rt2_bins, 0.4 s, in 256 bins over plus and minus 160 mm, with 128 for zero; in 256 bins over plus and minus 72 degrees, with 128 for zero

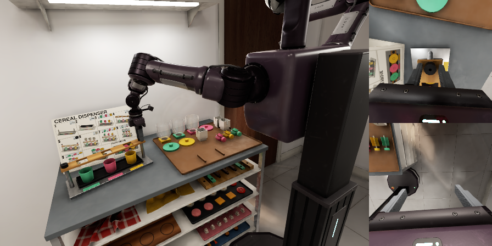R 361 -469 1210, 0 0 -100, 7 -100 0, 110. L 574 426 939, 0 0 -100, -100 -8 0, 36. Base. Camera -354 597 1355, 84 -40 -36, -46 -89 -8

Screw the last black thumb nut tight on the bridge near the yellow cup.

0 128 128 128 128 128 128 0 128 128 127 128 128 144 171 128 128 128
